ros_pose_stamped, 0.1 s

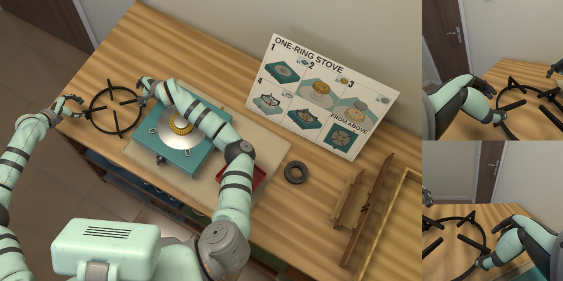R 674 -140 85, 3 50 -86, 100 -7 -1, 39, tips 13 4 104, 12 74 105, 6 37 62. L 689 62 84, -4 -70 -71, -100 6 -1, 37, tips 13 -15 105, 18 -63 106, 3 -64 105. Base. Camera -35 -167 1340, 35 -11 -93, -31 -95 0
right_pose: {position: {x: 0.6745, y: -0.1397, z: 0.0855}, orientation: {x: -0.707, y: -0.657, z: -0.189, w: 0.181}}
right_gripper: {position: 0.0391}
right_thumb: {thumb_x: 0.0130, thumb_y: 0.0038, thumb_z: 0.1045}
right_index: {index_x: 0.0125, index_y: 0.0743, index_z: 0.1055}
right_middle: {middle_x: 0.0056, middle_y: 0.0368, middle_z: 0.0619}
left_pose: {position: {x: 0.6893, y: 0.0619, z: 0.0840}, orientation: {x: 0.632, y: -0.674, z: 0.263, w: 0.276}}
left_gripper: {position: 0.0365}
left_thumb: {thumb_x: 0.0131, thumb_y: -0.0145, thumb_z: 0.1047}
left_index: {index_x: 0.0176, index_y: -0.0635, index_z: 0.1058}
left_middle: {middle_x: 0.0034, middle_y: -0.0637, middle_z: 0.1051}
base: {forward: 0.0000, left: 0.0000, turn_left: 0.000}

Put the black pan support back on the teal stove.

right_pose: {position: {x: 0.6736, y: -0.1402, z: 0.0787}, orientation: {x: -0.707, y: -0.657, z: -0.189, w: 0.181}}
right_gripper: {position: 0.0330}
right_thumb: {thumb_x: 0.0120, thumb_y: 0.0088, thumb_z: 0.1045}
right_index: {index_x: 0.0125, index_y: 0.0703, index_z: 0.1055}
right_middle: {middle_x: 0.0056, middle_y: 0.0368, middle_z: 0.0620}
left_pose: {position: {x: 0.6879, y: 0.0619, z: 0.0780}, orientation: {x: 0.633, y: -0.674, z: 0.262, w: 0.276}}
left_gripper: {position: 0.0259}
left_thumb: {thumb_x: 0.0131, thumb_y: -0.0205, thumb_z: 0.1047}
left_index: {index_x: 0.0176, index_y: -0.0565, index_z: 0.1058}
left_middle: {middle_x: 0.0034, middle_y: -0.0587, middle_z: 0.1051}
